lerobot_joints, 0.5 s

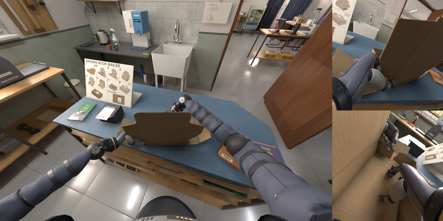R joints 51 13 -52 68 81 -80 -49, 523 7 19, -20 2 -98, -1 100 2, 63, tips 15 8 124, 24 85 125, 6 86 125, -10 40 66, -21 39 60. L joints 1 54 -32 114 103 -15 5, 441 117 65, 1 -90 -45, -98 7 -17, 28, tips 15 -17 125, 15 -76 126, 6 -44 74, -10 -41 66, -22 -39 60. Torso joints 726. Base. Head 0 46. Camera 127 -1 589, 70 0 -72, 0 -100 0
{"right_j1.pos": 51.0, "right_j2.pos": 13.2, "right_j3.pos": -51.9, "right_j4.pos": 68.2, "right_j5.pos": 81.3, "right_j6.pos": -79.9, "right_j7.pos": -48.8, "right_grip.pos": 65, "right_thumb_x.pos": 15.2, "right_thumb_y.pos": 7.7, "right_thumb_z.pos": 124.5, "right_index_x.pos": 23.7, "right_index_y.pos": 85.3, "right_index_z.pos": 125.4, "right_middle_x.pos": 6.2, "right_middle_y.pos": 85.5, "right_middle_z.pos": 125.1, "right_ring_x.pos": -9.8, "right_ring_y.pos": 40.3, "right_ring_z.pos": 65.9, "right_little_x.pos": -21.5, "right_little_y.pos": 39.1, "right_little_z.pos": 59.8, "left_j1.pos": 1.4, "left_j2.pos": 53.7, "left_j3.pos": -31.9, "left_j4.pos": 114.4, "left_j5.pos": 102.7, "left_j6.pos": -14.8, "left_j7.pos": 5.0, "left_grip.pos": 29, "left_thumb_x.pos": 15.4, "left_thumb_y.pos": -16.8, "left_thumb_z.pos": 124.8, "left_index_x.pos": 15.0, "left_index_y.pos": -75.5, "left_index_z.pos": 125.7, "left_middle_x.pos": 6.3, "left_middle_y.pos": -43.8, "left_middle_z.pos": 74.3, "left_ring_x.pos": -9.7, "left_ring_y.pos": -40.5, "left_ring_z.pos": 66.2, "left_little_x.pos": -21.5, "left_little_y.pos": -38.9, "left_little_z.pos": 59.6, "t1.pos": 726.1, "forward.pos": 0.0, "left.pos": 0.0, "turn_left.pos": 0.0, "pan.pos": 0.0, "tilt.pos": 45.8}

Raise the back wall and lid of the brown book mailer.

{"right_j1.pos": 51.2, "right_j2.pos": 12.4, "right_j3.pos": -52.7, "right_j4.pos": 66.2, "right_j5.pos": 80.6, "right_j6.pos": -80.1, "right_j7.pos": -49.0, "right_grip.pos": 72, "right_thumb_x.pos": 14.2, "right_thumb_y.pos": 7.7, "right_thumb_z.pos": 124.5, "right_index_x.pos": 24.2, "right_index_y.pos": 85.1, "right_index_z.pos": 125.2, "right_middle_x.pos": 5.1, "right_middle_y.pos": 95.8, "right_middle_z.pos": 127.1, "right_ring_x.pos": -9.9, "right_ring_y.pos": 40.3, "right_ring_z.pos": 66.0, "right_little_x.pos": -21.2, "right_little_y.pos": 39.1, "right_little_z.pos": 59.8, "left_j1.pos": 10.9, "left_j2.pos": 57.9, "left_j3.pos": -43.8, "left_j4.pos": 112.8, "left_j5.pos": 90.8, "left_j6.pos": -12.6, "left_j7.pos": 26.5, "left_grip.pos": 13, "left_thumb_x.pos": 13.2, "left_thumb_y.pos": -21.9, "left_thumb_z.pos": 123.4, "left_index_x.pos": 14.9, "left_index_y.pos": -75.5, "left_index_z.pos": 125.7, "left_middle_x.pos": 6.3, "left_middle_y.pos": -43.0, "left_middle_z.pos": 74.4, "left_ring_x.pos": -9.7, "left_ring_y.pos": -40.5, "left_ring_z.pos": 66.7, "left_little_x.pos": -21.4, "left_little_y.pos": -39.0, "left_little_z.pos": 59.6, "t1.pos": 725.0, "forward.pos": 0.0, "left.pos": 0.0, "turn_left.pos": 0.0, "pan.pos": -0.1, "tilt.pos": 45.8}
